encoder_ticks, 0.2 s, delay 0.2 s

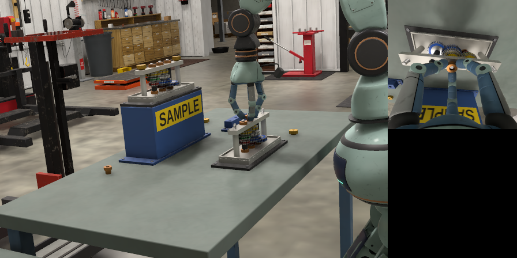R joints 12 2 137 4 32 -58, 290 -64 116, 1 0 -100, 74 67 1, 20, tips 0 -18 146, 14 8 147, -16 9 147. Torso joints 272. Base. Camera 262 1411 438, 12 -96 -23, -99 -11 -8
2188,2076,3609,2090,2415,1391,20,0,-18,146,14,8,147,-16,9,147,272,0,0,2048

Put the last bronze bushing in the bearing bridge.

2156,2043,3563,2076,2494,1436,41,0,-28,146,24,14,146,-24,14,146,272,0,0,2048
